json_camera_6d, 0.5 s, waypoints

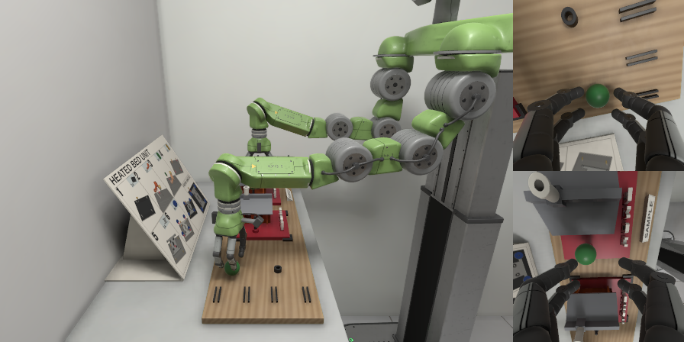R 12 7 1283, 1 95 32, 100 0 -1, 59, tips 18 -38 147, 18 37 147, -18 38 147, -18 -38 147. L -69 240 873, 1 94 33, -28 32 -91, 42, tips 18 29 146, 18 -29 146, -18 -29 146, -18 29 146. Base. Camera 582, -1 -95 -33
{"right": {"position": [0.012, 0.007, 1.283], "rotation": [0.010, -0.325, 0.946, 1.000, -0.004, -0.012], "gripper": 0.059, "thumb": [0.018, -0.038, 0.147], "index": [0.018, 0.037, 0.147], "middle": [-0.018, 0.038, 0.147], "ring": [-0.018, -0.038, 0.147]}, "left": {"position": [-0.069, 0.240, 0.873], "rotation": [0.961, 0.085, -0.264, -0.277, 0.320, -0.906], "gripper": 0.042, "thumb": [0.018, 0.029, 0.146], "index": [0.018, -0.029, 0.146], "middle": [-0.018, -0.029, 0.146], "ring": [-0.018, 0.029, 0.146]}, "base": [0.000, 0.000, 0.000]}

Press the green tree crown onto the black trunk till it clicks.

{"right": {"position": [0.012, 0.007, 1.283], "rotation": [0.010, -0.326, 0.945, 1.000, -0.004, -0.012], "gripper": 0.060, "thumb": [0.018, -0.038, 0.147], "index": [0.018, 0.038, 0.147], "middle": [-0.018, 0.038, 0.147], "ring": [-0.018, -0.038, 0.147]}, "left": {"position": [-0.069, 0.243, 0.875], "rotation": [0.961, 0.084, -0.264, -0.277, 0.320, -0.906], "gripper": 0.042, "thumb": [0.018, 0.029, 0.146], "index": [0.018, -0.029, 0.146], "middle": [-0.018, -0.029, 0.146], "ring": [-0.018, 0.029, 0.146]}, "base": [0.000, 0.000, 0.000]}
